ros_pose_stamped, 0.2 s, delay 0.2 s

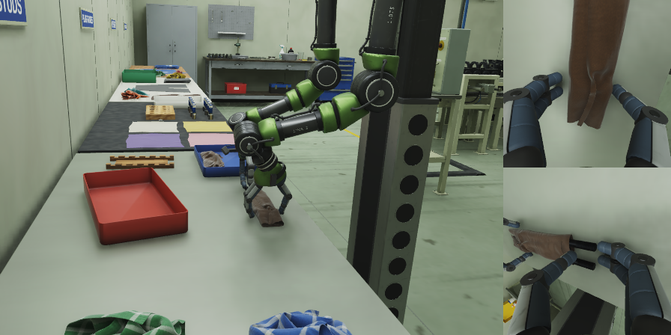R 330 -101 849, 0 50 -87, -1 -87 -50, 30, tips 0 -24 145, 12 23 146, -12 23 147. L 327 123 841, 0 -18 -98, -100 0 0, 72, tips 0 45 145, 12 -44 146, -12 -44 147. Base. Camera 637 1257 1316, -22 -93 -29, -98 21 4
right_pose: {position: {x: 0.3298, y: -0.1014, z: 0.8490}, orientation: {x: -0.966, y: 0.003, z: 0.000, w: 0.260}}
right_gripper: {position: 0.0299}
right_thumb: {thumb_x: 0.0000, thumb_y: -0.0239, thumb_z: 0.1452}
right_index: {index_x: 0.0115, index_y: 0.0231, index_z: 0.1463}
right_middle: {middle_x: -0.0115, middle_y: 0.0230, middle_z: 0.1466}
left_pose: {position: {x: 0.3267, y: 0.1227, z: 0.8406}, orientation: {x: 0.703, y: -0.705, z: 0.064, w: 0.061}}
left_gripper: {position: 0.0719}
left_thumb: {thumb_x: 0.0000, thumb_y: 0.0450, thumb_z: 0.1455}
left_index: {index_x: 0.0115, index_y: -0.0440, index_z: 0.1464}
left_middle: {middle_x: -0.0115, middle_y: -0.0439, middle_z: 0.1467}
base: {forward: 0.0000, left: 0.0000, turn_left: 0.000}

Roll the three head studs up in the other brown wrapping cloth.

right_pose: {position: {x: 0.3315, y: -0.0880, z: 0.8483}, orientation: {x: -0.966, y: 0.003, z: 0.000, w: 0.260}}
right_gripper: {position: 0.0305}
right_thumb: {thumb_x: 0.0000, thumb_y: -0.0237, thumb_z: 0.1452}
right_index: {index_x: 0.0115, index_y: 0.0235, index_z: 0.1464}
right_middle: {middle_x: -0.0115, middle_y: 0.0234, middle_z: 0.1467}
left_pose: {position: {x: 0.3266, y: 0.1228, z: 0.8406}, orientation: {x: 0.703, y: -0.705, z: 0.064, w: 0.061}}
left_gripper: {position: 0.0715}
left_thumb: {thumb_x: 0.0000, thumb_y: 0.0448, thumb_z: 0.1450}
left_index: {index_x: 0.0115, index_y: -0.0442, index_z: 0.1463}
left_middle: {middle_x: -0.0115, middle_y: -0.0440, middle_z: 0.1462}
base: {forward: 0.0001, left: 0.0000, turn_left: 0.000}
